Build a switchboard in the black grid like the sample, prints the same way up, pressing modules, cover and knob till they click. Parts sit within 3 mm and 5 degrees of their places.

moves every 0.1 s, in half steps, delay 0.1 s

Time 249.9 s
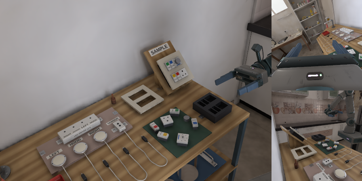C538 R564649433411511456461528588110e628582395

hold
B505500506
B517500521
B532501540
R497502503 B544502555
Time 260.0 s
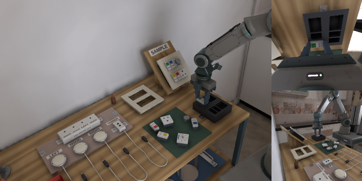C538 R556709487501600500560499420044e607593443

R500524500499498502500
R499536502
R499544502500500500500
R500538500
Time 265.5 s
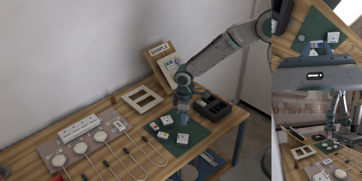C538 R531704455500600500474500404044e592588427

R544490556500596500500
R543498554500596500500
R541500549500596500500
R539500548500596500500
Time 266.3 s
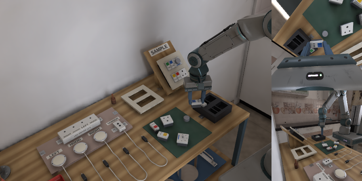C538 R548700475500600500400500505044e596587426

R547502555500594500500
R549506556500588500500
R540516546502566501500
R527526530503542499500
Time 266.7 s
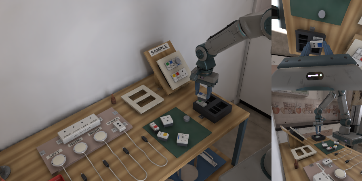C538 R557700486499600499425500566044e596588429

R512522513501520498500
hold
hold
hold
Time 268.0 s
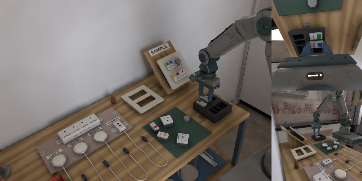C538 R561708490500600500439500580044e594591434

hold
R500500500
hold
R500502500
R500512500
R500522500
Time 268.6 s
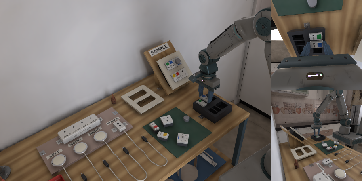C538 R560709490500600500439500580044e593591434

R500536500
R500544500
R500536500
hold
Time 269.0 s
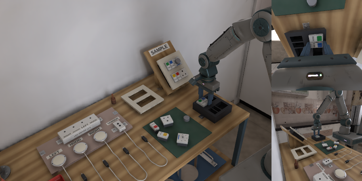C538 R560713490500600500439500580044e592592437

hold
R500516500
R500504500500500500513
R500500500
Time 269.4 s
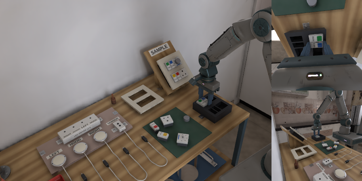C538 R560713490500600500439499580044e592592437

hold
hold
R500496500
R499478497500498500500
R494458489500496500500
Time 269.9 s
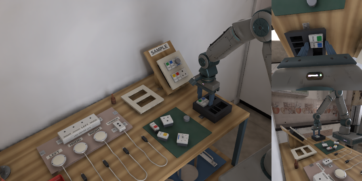C538 R560713490500600500439500580057e592592436

R475458460500488500500
R455470430500478500500
R441486410500468500500
R437494404500462500500
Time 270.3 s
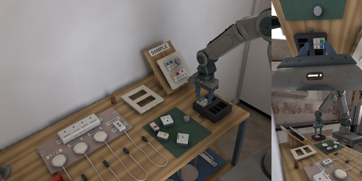C538 R556705483499600500433499574057e594588429

R438500402498460499500
R436500401498458499500
R438500402499458502500
R438500402499460502500
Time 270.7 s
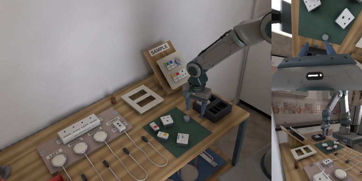C538 R543704462500600500415500552057e592586421

R440504403498466499500
R441508410498470499500
R457522435500480500500
R474530462499490502500
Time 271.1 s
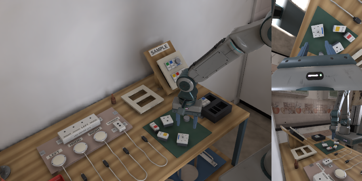C538 R531705442500600500404500528057e588586416

R490524483499496502500
R498510495
hold
hold
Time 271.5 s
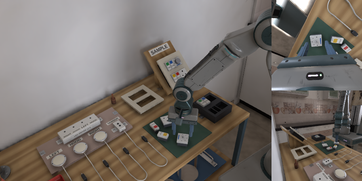C538 R527710437499600500403499524057e585587416

hold
hold
R500514500
R500530500e483510521
R500536500
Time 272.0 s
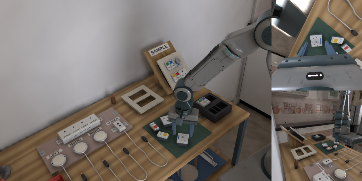C538 R528710437499600500403499524057e584587417

R500528500
R500516500
hold
hold
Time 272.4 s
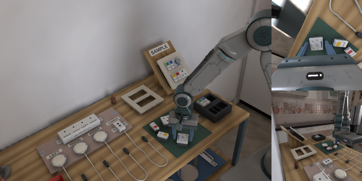C538 R528716437499600500403499524057e581589420

R502500501500500500476
hold
hold
hold
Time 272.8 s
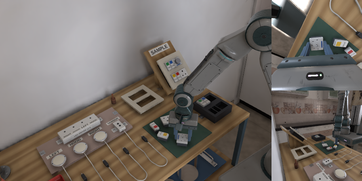C538 R528716437499600500403499524044e581590421

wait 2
R500480500
R502456501500496500500
R506428507500486500500
R512418518500470500500
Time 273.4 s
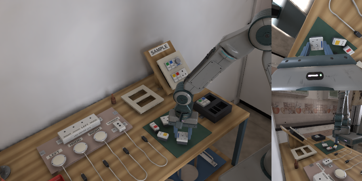C538 R528712437499600500403499523044e584588419

R530438544500446500500
R548468569501426498500
R556488581499414497500
R555496578500408500500
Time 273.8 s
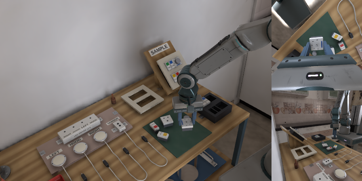C538 R533700445499600500401499488044e594584416

R551500572500406500500
R550500569501406498500
R547500566501406498500
R547500566500406500500
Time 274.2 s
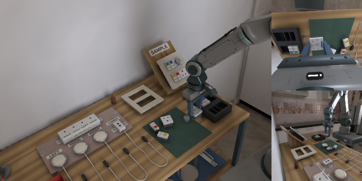C538 R544699461500600499429499429044e598585421

R549500567500406500500
R550500569502406501500
R551500572502406501500
R554500575500406500500
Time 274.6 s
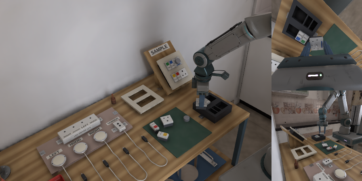C538 R554699475500600499489499401044e602586427

R556502581500412500500
R555506578500424500500
R542518558502446501500
R523526533503468499500
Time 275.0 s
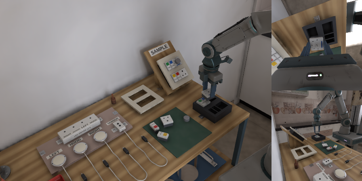C538 R565700491500600499548499412044e608589436

R508520512503486499500
R503508503
hold
hold
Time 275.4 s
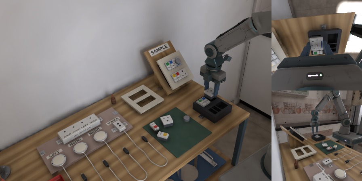C538 R568704496501600500561500421044e610591440

R496508499
R496516500
R497518501
R500516500
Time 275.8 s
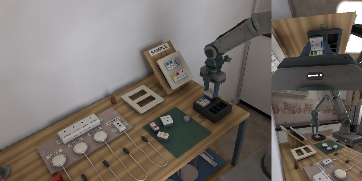C538 R568705496501600500561500420044e609592441

R501512498500502500500
R500510500
hold
hold
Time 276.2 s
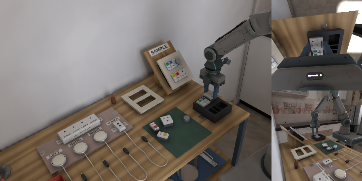C538 R568708496501600500560500420044e609593443

hold
R500510500
R500524500
R500538500
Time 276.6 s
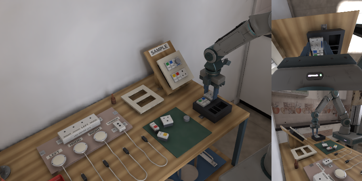C538 R568709496501600501560500420044e609593443

R498546499
R498538499
hold
hold
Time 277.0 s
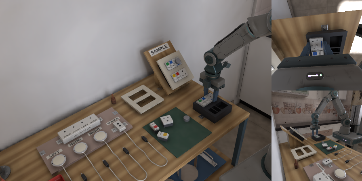C538 R568713496501600501560500420044e608594446

R500516500
R501504498497500501513
R501500498
hold
hold
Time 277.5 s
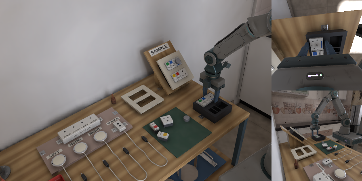C538 R568713496500600500560500420057e608594445

R500496500
R498480499
R491462494500498500500
R469458475500494500500
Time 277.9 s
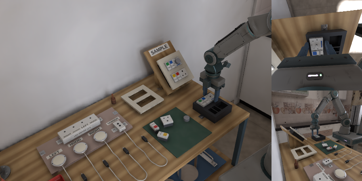C538 R568711496500600500560500420057e609594445

R446468453500490500500
R426482436500486500500
R418494431500484500500
R416500430500482500500
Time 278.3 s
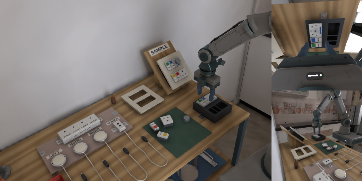C538 R558704487500600500565500424057e606590438

R416500430500482500500
R416500430500480500500
R416500430498478499500e467508502
R418500431498480499500e465510506
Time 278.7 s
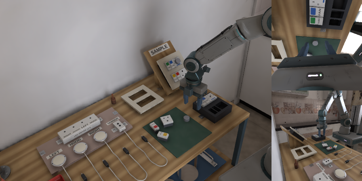C538 R541704472501600501575500433057e598590436

R418500431500480500500
R417500428499480502500
R416502430499482502500
R419504433500484500500
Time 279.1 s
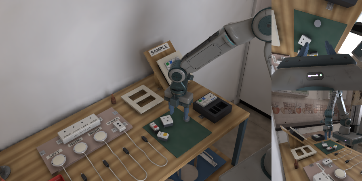C538 R524704457501600500584499445057e590592436

R426510438500488500500
R447522455500492500500
R471532476
R489524489499498502500
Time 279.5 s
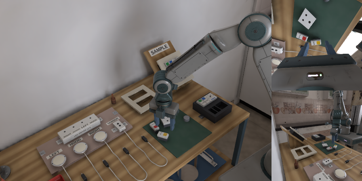C538 R509707445501600500588499453057e580596436

hold
hold
hold
R500516500500498500500
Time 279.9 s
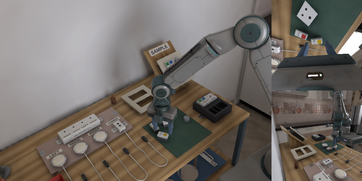C538 R508710443500600500589500454057e577598437

R500530500500496500500
R500536500
R500528500500498500500
R501516498
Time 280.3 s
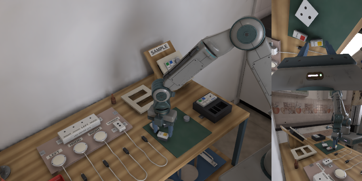C538 R508714443501600500590499455057e575600439

R500506500
hold
R500500500500500500476
hold
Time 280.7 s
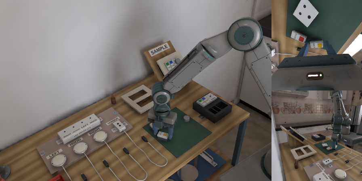C538 R508717443501600500590500456057e574601440

hold
hold
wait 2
R500476500
R502450501500504500500
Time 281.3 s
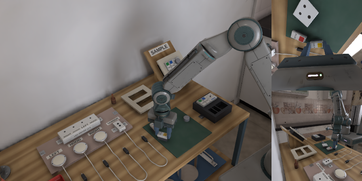C538 R508716443501600500590499456044e574601440

R510426506500526500500
R522418511500552500500
R541438521500576500500
R558468527500592500500
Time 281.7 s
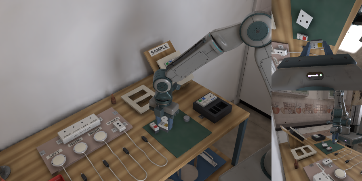C538 R510701445500600500576500435044e581595434

R563492532498600499500
R559498530498600499500
R555500529501600498500
R554500528501600498500
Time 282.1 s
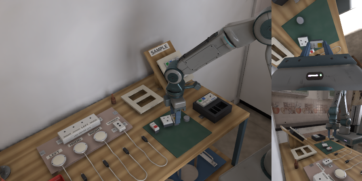C538 R523699451500600499515499401044e588589426

R552500525500600500500
R551500524500600500500
R551500524500600500500
R551500524501600498500
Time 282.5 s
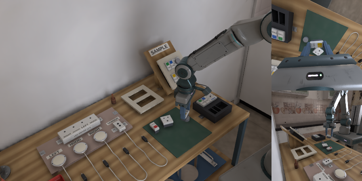C538 R534699457500600499446499416044e592586422

R550500526500600500500
R551500524500600500500
R552500525500600500500
R554500526500600500500
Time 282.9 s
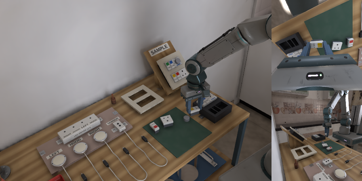C538 R544700462500600499404499473044e595585419

R555498529500600500500
R559500530501600498500
R566500535501598498500
R568504534500592500500
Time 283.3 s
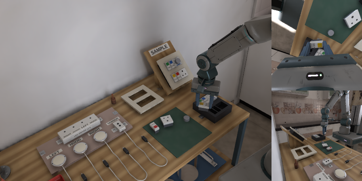C538 R556700468500600500410500544044e598584417

R556516527500570500500
R536528517500546500500
R518522509501522498500
R507508503501508498500
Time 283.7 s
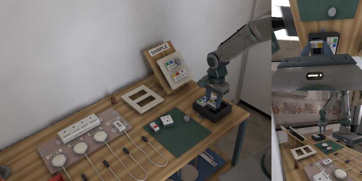C538 R566703473499600500438500579044e599584418

hold
hold
R498512499
R497520497
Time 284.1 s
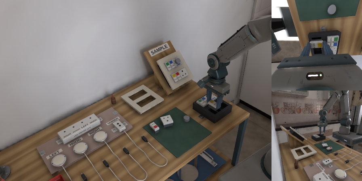C538 R566704473500600500439500580044e599584419

R497522497499500502500
R498516499
R502512501
R500510500
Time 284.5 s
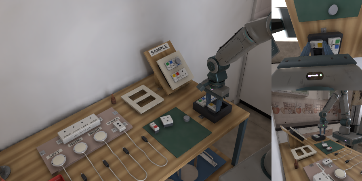C538 R566708473499600500439500579044e597585421

hold
hold
hold
R500512500
R500524500
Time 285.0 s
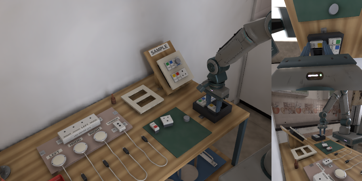C538 R566709473499600500439500580044e596585422

R498536499
R498542499
R498534499
R498530499
